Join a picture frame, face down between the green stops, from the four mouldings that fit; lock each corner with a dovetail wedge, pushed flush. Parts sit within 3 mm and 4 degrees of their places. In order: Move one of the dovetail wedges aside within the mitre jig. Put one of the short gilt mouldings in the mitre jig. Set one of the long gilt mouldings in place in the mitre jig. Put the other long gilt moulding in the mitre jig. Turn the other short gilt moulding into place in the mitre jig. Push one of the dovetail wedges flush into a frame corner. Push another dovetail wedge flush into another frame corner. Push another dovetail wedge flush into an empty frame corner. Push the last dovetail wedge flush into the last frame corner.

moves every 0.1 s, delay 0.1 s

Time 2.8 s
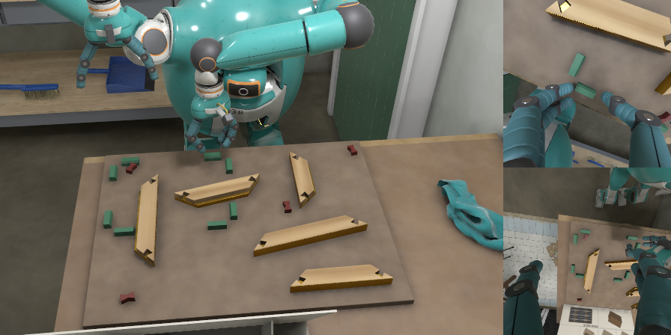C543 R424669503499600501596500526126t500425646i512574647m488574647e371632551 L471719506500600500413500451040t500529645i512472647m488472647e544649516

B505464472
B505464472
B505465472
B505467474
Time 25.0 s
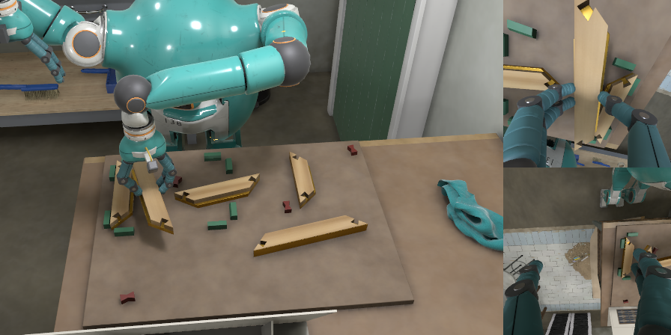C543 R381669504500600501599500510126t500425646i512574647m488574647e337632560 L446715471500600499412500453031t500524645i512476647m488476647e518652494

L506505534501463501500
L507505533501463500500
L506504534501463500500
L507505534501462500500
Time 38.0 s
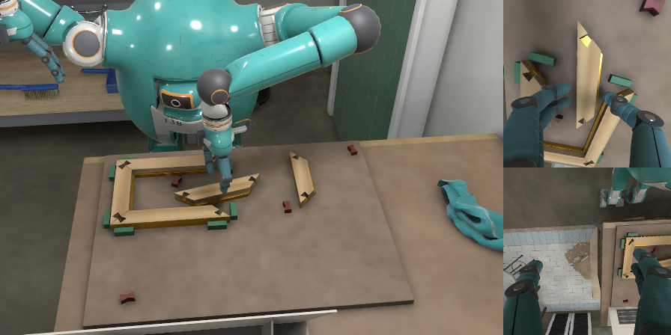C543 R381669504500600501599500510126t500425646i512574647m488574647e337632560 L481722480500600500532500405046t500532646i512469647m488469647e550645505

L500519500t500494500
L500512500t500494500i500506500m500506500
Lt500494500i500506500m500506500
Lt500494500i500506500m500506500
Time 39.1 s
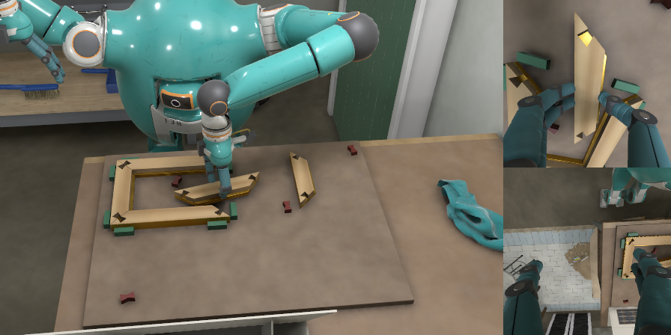C543 R381669504500600501599500510126t500425646i512574647m488574647e337632560 L481723480500600500531500405031t500524645i512476647m488476647e549646505

L500467501500513500500
L500479502501523500500
L500495502501532500500e502502500
L500504502500535500500
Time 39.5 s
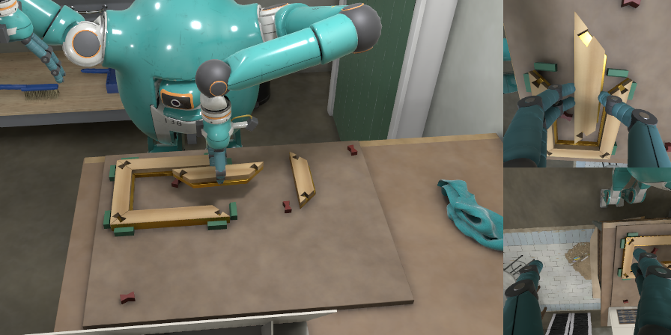C543 R381670504500600501599500510126t500425646i512574647m488574647e337632560 L481715481500600501500501400031t500524645i512476647m488476647e551644506

L500504502500536500500
L500504503500536500500
L500504503500536500500
L500504502500536500500
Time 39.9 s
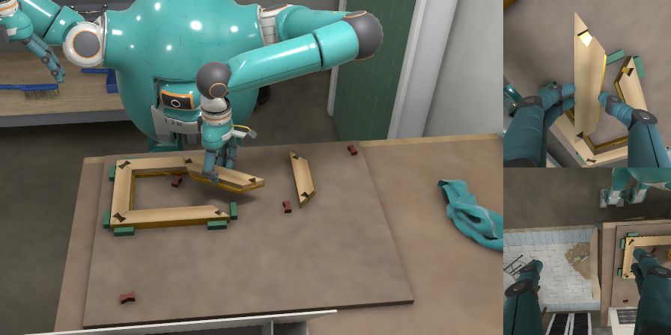C543 R381669504500600501599500510126t500425646i512574647m488574647e337632560 L481717482500600500449500414031t500524645i512476647m488476647e552648505

L499504502500536500500e501505498
L500505502500536500500e500505498
L500504503500535500500e501506498
L500504503500535500500e502507498
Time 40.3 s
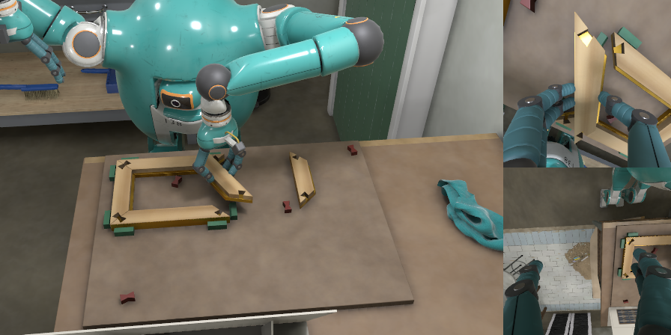C543 R381670504500600501599500510126t500425646i512574647m488574647e337632560 L481719483500600500412501452031t500524645i512476647m488476647e552650504

L500503502500533500500
L500503501500525500500
L500501501500516500500
L500501501500508500500
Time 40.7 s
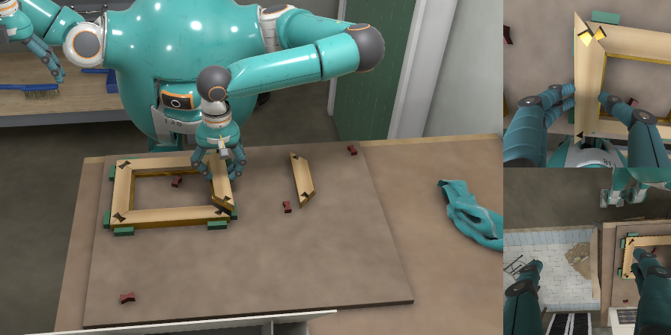C543 R381669504500600501599500510126t500425646i512574647m488574647e337632560 L481720484500600500401500488031t500524645i512476647m488476647e553653503

hold
hold
L500504500
L500508500
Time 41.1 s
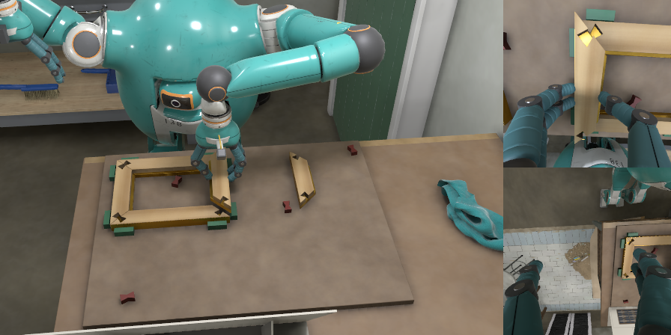C543 R381669504500600501599500510126t500425646i512574647m488574647e337632560 L481720484500600500400500491031t500524645i512476647m488476647e553653503

L499510500
L498509500
L498509500
L499508500
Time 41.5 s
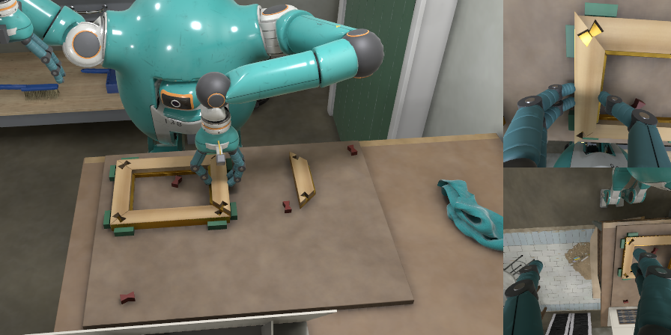C543 R381669504500600501599500510126t500425646i512574647m488574647e337632560 L480725484500600500400500490031t500524645i512476647m488476647e552655502

L500507499
L500506499
L500503500
hold
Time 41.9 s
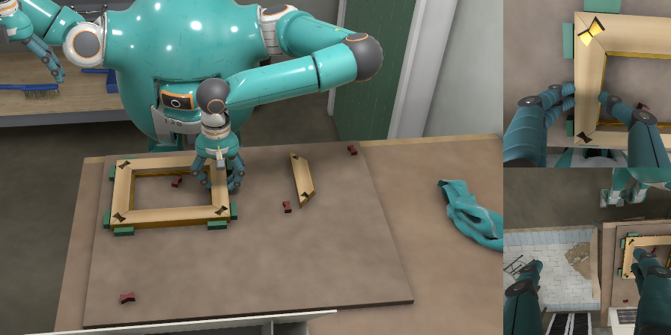C543 R381669504500600501599500510126t500425646i512574647m488574647e337632560 L480727484500600500400500490031t500524645i512476647m488476647e552657502

hold
hold
Lt500493498i500505499m500505499
Lt500501500i500501500m500501500
Lt500502500i500498500m500499500
Lt500503500i500497500m500497500
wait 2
L500497500t500504500i500496500m500496500
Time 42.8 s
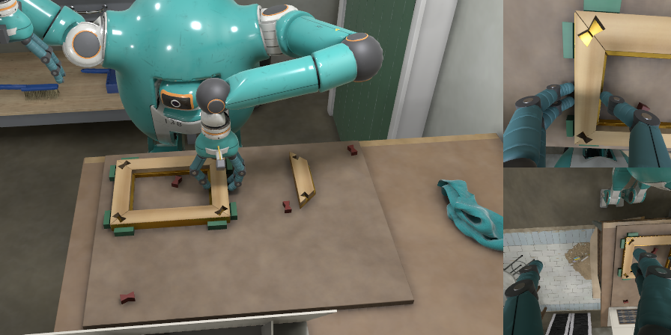C543 R381669504500600501599500510126t500425646i512574647m488574647e337632560 L480727484500600500400500490038t500528646i512473647m488473647e552657502

L500490500i500497500
L505482498t500501500i500499500m500499500
L514476495i500501500
L527480490e521491516
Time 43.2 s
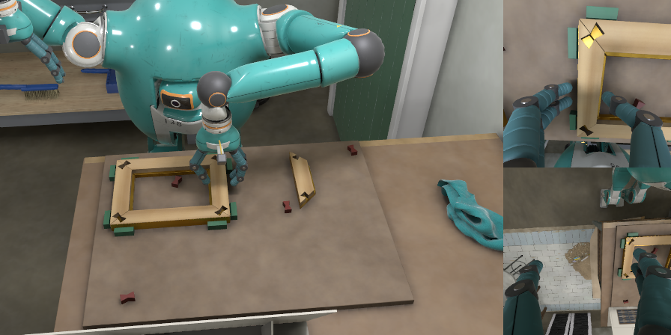C543 R381669504500600501599500510126t500425646i512574647m488574647e337632560 L483720483500600500400500490042t500530646i512471647m488471647e555654504

L539491486e528498519
L545500484e529505519
L547503483e528508519
L546503483e526506520
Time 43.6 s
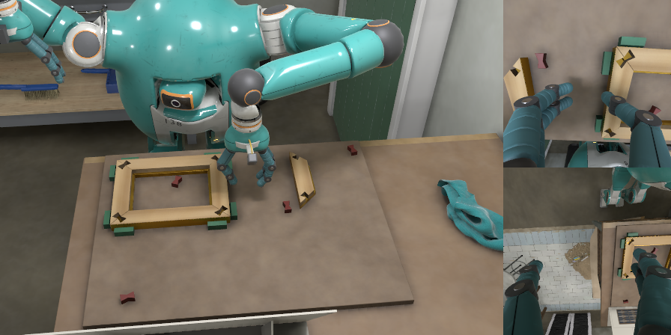C543 R381670504500600501599500510126t500425646i512574647m488574647e337632560 L501718476500600500400500490041t500530646i512472647m488471647e567655512

L544502483500501500500e522504519
L536503486
L525501490
L514501495
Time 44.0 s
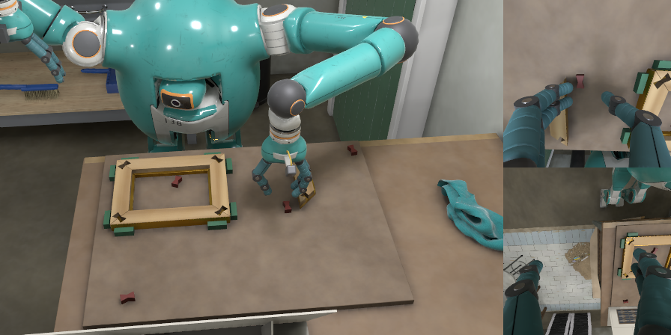C543 R381669504500600501599500510126t500425646i512574647m488574647e337632560 L517719470500600500400500491041t500530646i512472647m488471647e574657518

hold
hold
hold
L493503497
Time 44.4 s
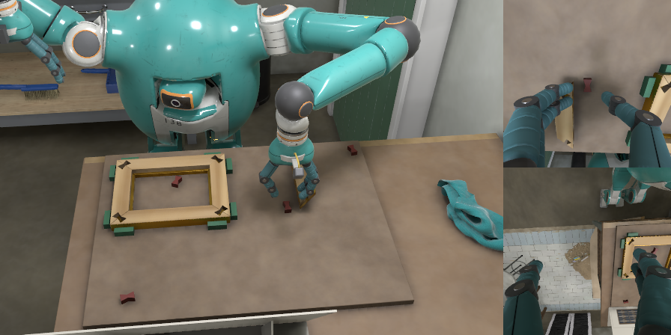C543 R381669504500600501599500510126t500425646i512574647m488574647e337632560 L518719470500600500400500491041t500530646i512472647m488471647e574657519

L486507493
L484512492
L486515493500499500500
L492515496
